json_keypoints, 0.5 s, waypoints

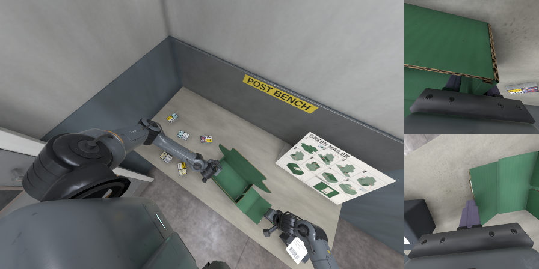R 402 -286 58, 0 4 -100, -5 100 4, 0. L 393 111 28, 46 2 -89, -5 100 -1, 41. Base. Camera 199 44 942, 26 30 -92, 76 -65 0
{"right": {"points": [402.0, -290.3, 177.9, 402.7, -295.8, 57.6, 401.8, -275.9, 58.3]}, "left": {"points": [338.3, 108.9, 135.0, 391.7, 141.4, 28.1, 394.7, 80.9, 28.5]}, "base": [0.0, 0.0, 0.000]}

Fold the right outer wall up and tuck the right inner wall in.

{"right": {"points": [401.1, -306.0, 183.6, 400.8, -303.9, 63.2, 399.9, -284.0, 65.2]}, "left": {"points": [331.1, 110.8, 124.5, 387.0, 144.2, 19.3, 390.0, 83.7, 19.1]}, "base": [0.1, 0.0, 0.000]}
